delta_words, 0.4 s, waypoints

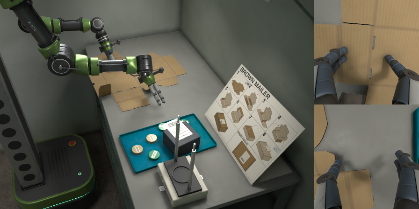R -6 964 1185, 34 94 1, 35 -12 -93, 126, tips 0 -70 147, 12 74 147, -12 75 146. L -254 994 1512, 22 97 11, 38 2 -92, 90, tips 0 53 145, 12 -52 147, -12 -55 145. Base. Camera 1814, 0 66 75, 100 0 0

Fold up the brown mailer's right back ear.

R left 23 up 34 away 54 tipaway 0t500488495i500500500m500500500 L left 3 down 12 tipaway 0 close 1t500501500i500500500m500502501 B500500500
